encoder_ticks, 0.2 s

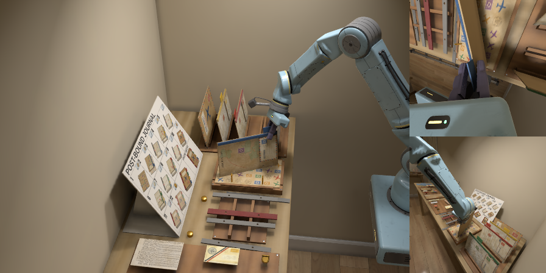R joints 31 34 0 108 33 50 79, 539 -178 153, 32 39 -87, 39 -88 -25, 18. Torso joints 585. Base. Camera 455 1249 1240, 17 -78 -61, -98 -17 -5
2402,2437,2047,3279,2427,2620,2944,18,585,0,0,2048

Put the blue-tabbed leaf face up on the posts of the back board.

2543,2435,2159,3360,2642,2575,2720,18,585,0,0,2048
